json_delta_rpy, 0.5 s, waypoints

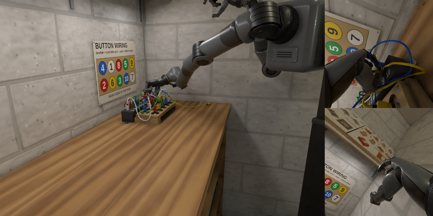R 533 59 1401, 68 46 -57, 47 33 82, 43, tips 17 6 119, 27 87 120, 6 44 75, -13 40 67. L 739 342 926, -13 60 -79, -79 -55 -28, 0, tips 12 -36 108, 25 -56 111, 6 -45 63, -14 -43 56. Base. Camera -443 959 1226, 82 -50 -27, -53 -85 -2

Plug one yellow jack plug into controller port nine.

{"right": {"position": {"x": -0.6, "y": -0.3, "z": 0.1}, "grip": 0.45, "thumb": {"thumb_x": -0.3, "thumb_y": -0.4, "thumb_z": 0.0}, "index": {"index_x": -0.4, "index_y": -0.1, "index_z": -0.6}, "middle": {"middle_x": 0.0, "middle_y": 0.0, "middle_z": 0.1}, "ring": {"ring_x": -0.1, "ring_y": 0.0, "ring_z": 0.1}}, "left": {"position": {"x": -0.3, "y": -0.8, "z": 0.6}, "rotation": {"roll": -0.2, "pitch": 0.0, "yaw": 0.0}, "grip": 0.48, "thumb": {"thumb_x": 4.7, "thumb_y": 34.7, "thumb_z": 11.2}, "index": {"index_x": 3.1, "index_y": -32.2, "index_z": 9.0}, "middle": {"middle_x": 0.0, "middle_y": 1.6, "middle_z": 10.9}, "ring": {"ring_x": 0.3, "ring_y": 2.8, "ring_z": 10.7}}}
